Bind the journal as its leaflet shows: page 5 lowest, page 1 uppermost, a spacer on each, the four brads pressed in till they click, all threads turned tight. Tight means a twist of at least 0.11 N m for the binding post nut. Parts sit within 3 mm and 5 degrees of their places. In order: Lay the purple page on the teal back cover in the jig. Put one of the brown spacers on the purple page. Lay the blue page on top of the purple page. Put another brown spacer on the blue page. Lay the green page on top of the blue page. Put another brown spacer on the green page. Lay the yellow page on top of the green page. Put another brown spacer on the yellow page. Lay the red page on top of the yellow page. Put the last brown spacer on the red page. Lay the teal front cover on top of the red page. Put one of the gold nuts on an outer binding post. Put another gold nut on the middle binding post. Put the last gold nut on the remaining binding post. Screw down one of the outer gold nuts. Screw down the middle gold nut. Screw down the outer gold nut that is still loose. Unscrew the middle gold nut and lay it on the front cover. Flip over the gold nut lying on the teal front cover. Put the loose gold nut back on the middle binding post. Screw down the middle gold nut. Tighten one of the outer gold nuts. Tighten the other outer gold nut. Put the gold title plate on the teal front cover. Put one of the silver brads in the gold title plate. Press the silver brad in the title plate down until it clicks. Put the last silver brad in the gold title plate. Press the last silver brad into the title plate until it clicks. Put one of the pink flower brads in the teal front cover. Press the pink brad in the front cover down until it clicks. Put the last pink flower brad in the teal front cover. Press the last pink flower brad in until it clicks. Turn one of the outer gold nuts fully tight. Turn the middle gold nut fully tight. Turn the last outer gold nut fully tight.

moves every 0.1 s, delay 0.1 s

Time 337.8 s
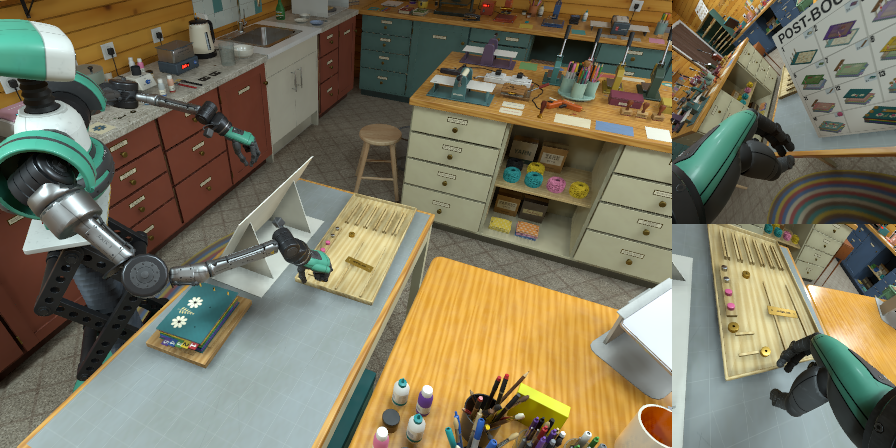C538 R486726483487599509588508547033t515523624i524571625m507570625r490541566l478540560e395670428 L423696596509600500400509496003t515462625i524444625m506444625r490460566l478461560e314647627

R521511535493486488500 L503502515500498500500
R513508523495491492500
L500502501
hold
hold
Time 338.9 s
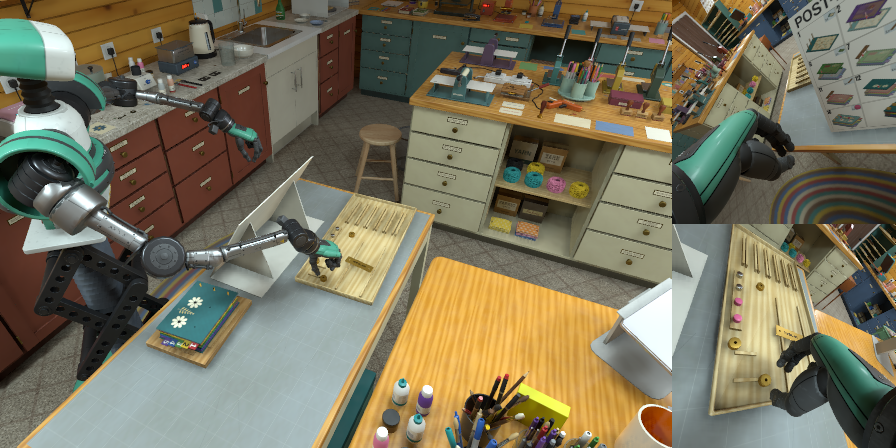C538 R493729494500600500580500560033t515523624i524571625m507570625r490541566l478540560e401669441 L424697602509600501401509492003t515462625i524444625m506444625r490460566l478461560e313645628

R500501501
L500503502
hold
R499507503
R499517505
R498523506
R499521505
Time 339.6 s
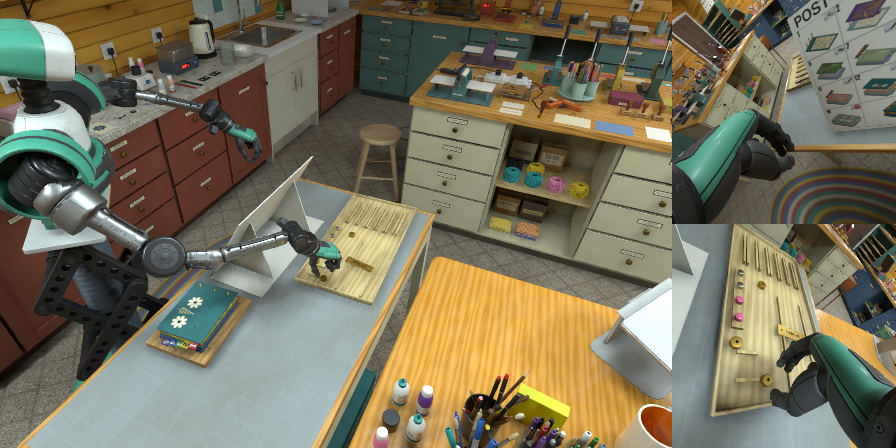C538 R493731494500600500580500560033t515523624i524571625m507570625r490541566l478540560e401669443 L424697602509600501401509492003t515462625i524444625m506444625r490460566l478461560e313645628

R499517503
R499514502
R499511501
R499507501
hold
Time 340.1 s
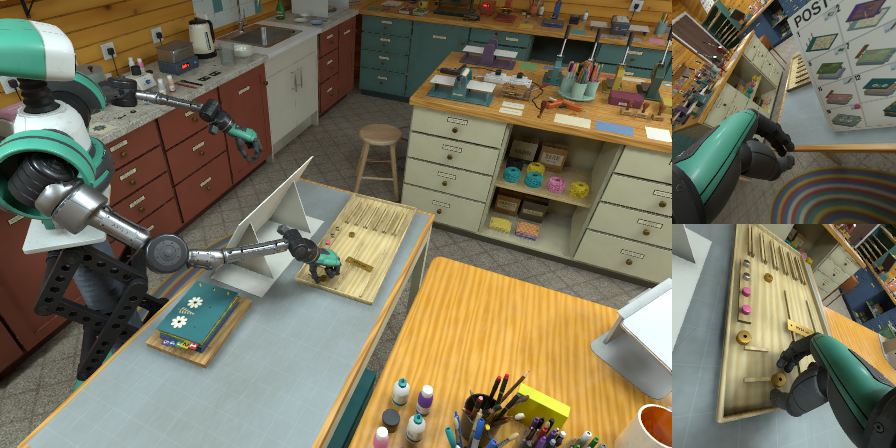C538 R493738495500600500580500559032t515523624i523569625m507570625r490540566l478540560e400670446 L424697602509600501401509492003t515462625i524444625m506444625r490460566l478461560e313645628

Rt500500501
Rt501500501
Ri501502501
R498505501
R498504501t500503500i500499500m500497500
Rt500505500i500495500m500495500
Rt500506500
